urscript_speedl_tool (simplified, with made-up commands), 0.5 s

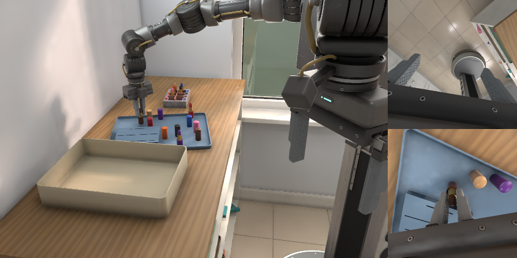R -235 597 1317, 0 100 0, 78 0 63, 15. L 161 259 370, 0 100 0, -43 0 90, 110. Base. Camera 1519, -1 46 89, 100 3 0

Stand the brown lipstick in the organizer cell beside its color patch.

right: speedl(in_tool([0.011, 0.033, -0.165, 0.00, 0.00, 0.00]), a=5)
right: rq_move(234)
left: speedl(in_tool([0.000, 0.000, 0.000, 0.00, 0.00, 0.00]), a=5)
left: rq_move(0)
set_base([0.000, 0.000, 0.000])
